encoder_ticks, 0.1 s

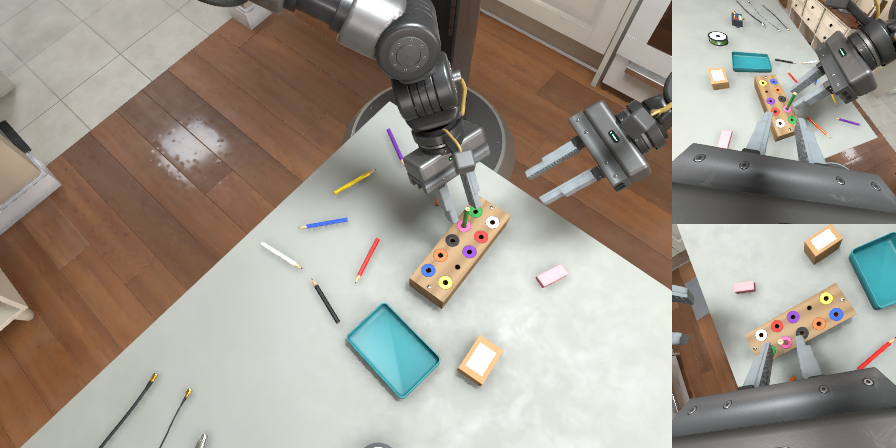R joints 108 0 -116 98 -45 -11 147, 557 71 88, 37 33 -87, 65 -76 -1, 32. L joints 101 58 -117 119 -13 3 87, 537 177 136, 37 -77 -53, -89 -46 5, 32. Torso joints 651. Camera 919 18 793, -40 -17 -90, -14 98 -13
3276,2047,726,3165,1533,1924,3725,32,3193,2712,713,3402,1895,2077,3040,32,651

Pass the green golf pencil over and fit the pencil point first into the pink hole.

3329,2075,750,3227,1508,1944,3764,32,3193,2712,713,3402,1896,2077,3040,32,652
